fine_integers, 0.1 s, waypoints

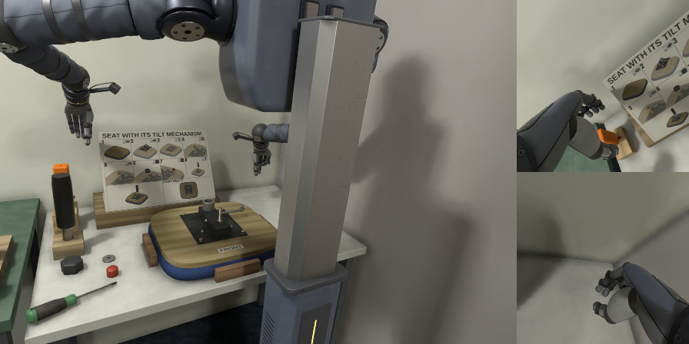R 578 -245 152, 0 0 -100, 81 -58 0, 16, tips 15 31 124, 24 63 125, 6 62 125, -10 40 66, -21 40 59. L 572 400 323, -1 0 -100, -100 3 1, 71, tips 15 -6 125, 21 -91 126, 4 -92 125, -12 -90 122, -27 -92 108. Base. Camera -580 408 589, 82 -47 -31, -47 -88 8
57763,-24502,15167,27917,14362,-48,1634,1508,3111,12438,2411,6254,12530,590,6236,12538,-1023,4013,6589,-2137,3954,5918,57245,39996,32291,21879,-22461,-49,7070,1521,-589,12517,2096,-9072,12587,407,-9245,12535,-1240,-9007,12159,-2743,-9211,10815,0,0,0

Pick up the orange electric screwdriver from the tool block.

57722,-24428,15139,28025,14218,-8,1628,1497,2948,12452,2415,6260,12529,588,6330,12534,-1025,4005,6587,-2104,3952,5916,58750,44192,30271,22158,-22237,-16,5402,1621,-2389,12417,2096,-8072,12587,407,-8645,12535,-1243,-8765,12159,-2796,-9018,10896,28,0,-1
